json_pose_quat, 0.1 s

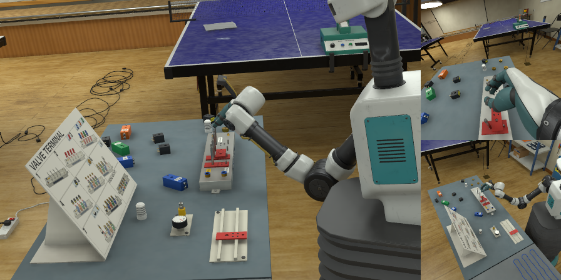R 619 -377 137, 74 -4 -67, 1 -100 6, 12, tips 15 34 124, 24 60 125, 6 60 126, -10 40 66, -21 39 59. Base. Camera -134 1302 795, 39 -84 -36, -92 -39 -9
{"arm": {"position": [0.619, -0.377, 0.137], "rotation": [0.027, 0.914, 0.017, 0.404], "gripper": 0.012, "thumb": [0.015, 0.034, 0.124], "index": [0.024, 0.060, 0.125], "middle": [0.006, 0.060, 0.126], "ring": [-0.010, 0.040, 0.066], "little": [-0.021, 0.039, 0.059]}, "base": [0.000, 0.000, 0.000]}

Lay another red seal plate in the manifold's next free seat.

{"arm": {"position": [0.613, -0.369, 0.138], "rotation": [0.012, 0.951, 0.074, 0.300], "thumb": [0.015, 0.033, 0.124], "middle": [0.006, 0.061, 0.126]}}
